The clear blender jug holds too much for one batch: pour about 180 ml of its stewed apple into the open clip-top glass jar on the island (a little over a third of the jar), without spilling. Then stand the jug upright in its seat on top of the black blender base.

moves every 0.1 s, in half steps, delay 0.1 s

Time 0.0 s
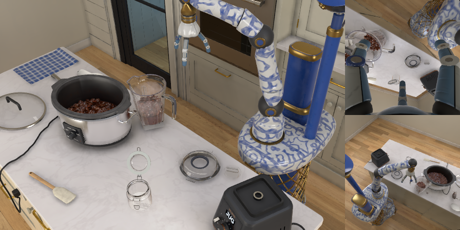C539 R507714606500600500569500428142t500418647i571541647m429541647e577688588

hold
R500506500498504499500t500506500i495497500m505497500
R497516500496508499500t500512500i490494500m510494500
R496528502491514498500t500511500i490494500m510494500
R496538502488522496500t500509499i491495499m509495499
R497546500484528495500t500506500i491495500m509495500
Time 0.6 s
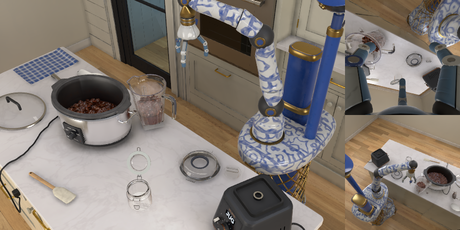C539 R506720606502600493560493420121t500431647i559534647m441534647e577688588

R499550502482530494500t500505500i490495500m510495500
R502548501483530492500t500506500i490494500m510494500
R503544500482530491500t500507500i490494500m510494500
R503542500482530491500t500508500i490494500m510494500
R503540500482530491500t500508500i491495500m509495500
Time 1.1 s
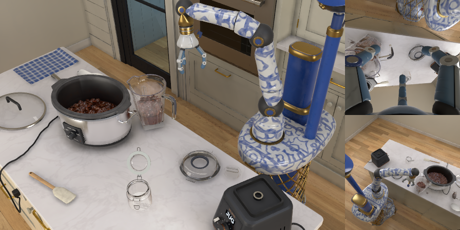C539 R507733605506597476534475409092t500441647i545526647m455526647e576688590

R503538500480530489500t500508500i496498500m504498500
R504536501482530488500t500508500i496498500m504498500
R504534501482528488500t500508500
R506532499482528488500t500502500i494496499m506496499
R504530501483528486500t500514498i480488495m520488495
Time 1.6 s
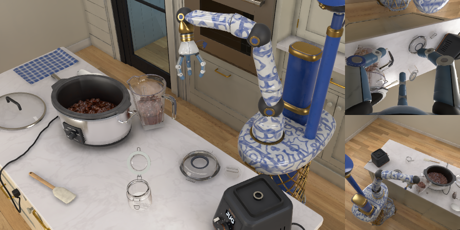C539 R508742605507590457504457410074t500453647i538522647m462522647e574689592

R503530502481528485500t500501500i499499500m501499500
R505530504481528485500t500501500i506503501m495503501
R505528504481528485500
R503526502481528485500
R502528504481526485500
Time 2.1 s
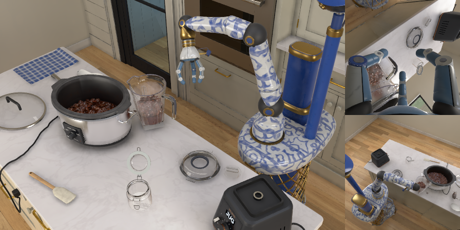C539 R509750605506580440473443422071t500456646i538521647m463521647e571690596

R501528506481526485500m499501500
R502526507480526484500
R503526505480526484500
R501528506480526484500
R501528506480526484500
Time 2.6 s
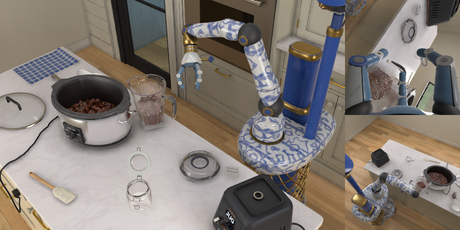C539 R509757606500566425447436444072t500456646i538522647m462522647e566693600

R499526507480526484500
R498526506480526484500
R498528506480524484500
R498528506480524484500
R496528505480526484500
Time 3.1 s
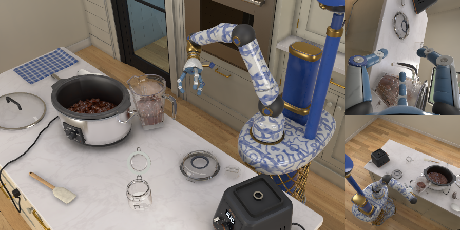C539 R508765608490551414426438472072t500456646i538522647m462522647e561696606

R493528505480526484500
R493528505478524485500
R495526503477524484500
R493526502478524483500
R490528503478522483500
